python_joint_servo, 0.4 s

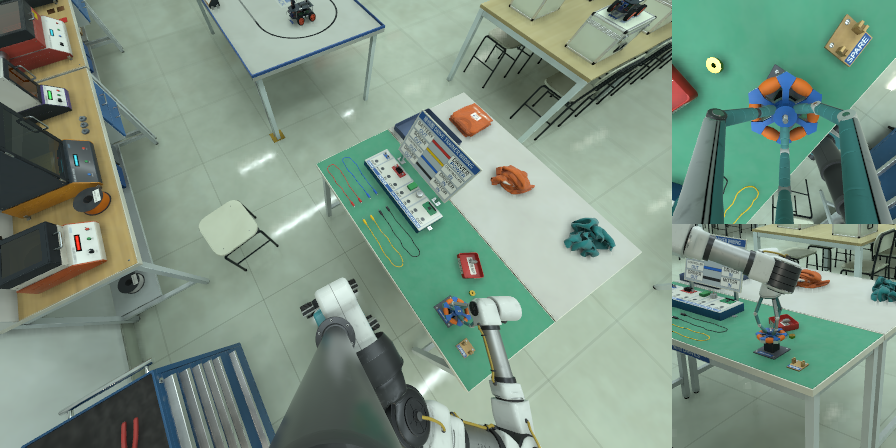R joints 57 49 -79 113 65 -86 -122, 494 -208 91, -2 -1 -100, -100 -9 3, 28, tips 0 -20 198, 19 11 199, -16 11 199. Torso joints 484. Base. Camera 2 41 1183, 16 33 -93, 89 -46 0
arm.servo_j([0.998, 0.858, -1.383, 1.979, 1.143, -1.508, -2.132])
arm.gripper.move(0.028)
arm.move_thumb(0.000, -0.020, 0.198)
arm.move_index(0.019, 0.011, 0.199)
arm.move_middle(-0.016, 0.011, 0.199)
torso.move(0.484)
base.move(0.000, 0.000, 0.000)

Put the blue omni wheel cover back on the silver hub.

arm.servo_j([0.998, 0.860, -1.383, 1.982, 1.144, -1.508, -2.131])
arm.gripper.move(0.038)
arm.move_thumb(0.000, -0.025, 0.198)
arm.move_index(0.023, 0.014, 0.199)
arm.move_middle(-0.020, 0.014, 0.199)
